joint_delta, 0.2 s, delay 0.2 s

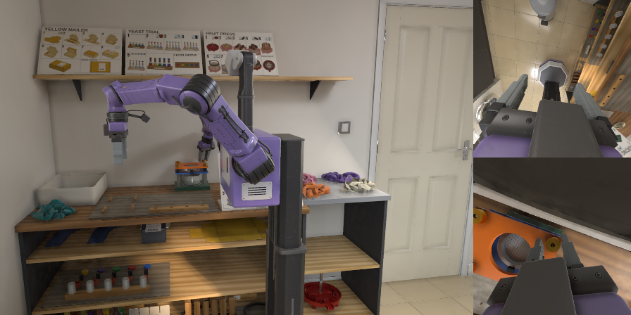R joints 150 57 -85 55 59 -63 -29, 141 -888 1015, 17 -30 -94, -86 -51 1, 37. L joints 145 19 51 84 -5 -104 77, 499 97 1208, 0 0 -100, 0 -100 0, 94. Torso joints 781. Base. Camera 323 1322 1417, -17 -97 -17, -98 18 0

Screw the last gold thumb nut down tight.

R546525487466496461408483 L500500500500500500500500 B500500500
